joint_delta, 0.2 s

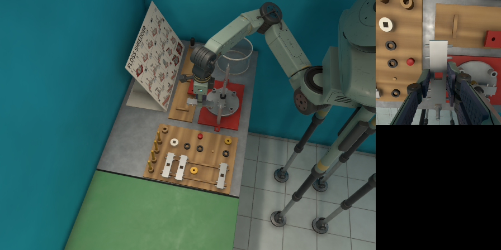R joints 54 111 -76 112 -66 94 59, 652 52 955, 1 0 -100, 5 -100 0, 26. Torso joints 608. Base. Camera 534 832 2009, 11 -52 -84, -98 -21 0

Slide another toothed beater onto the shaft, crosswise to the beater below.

R578510557528541533481491 B500500500
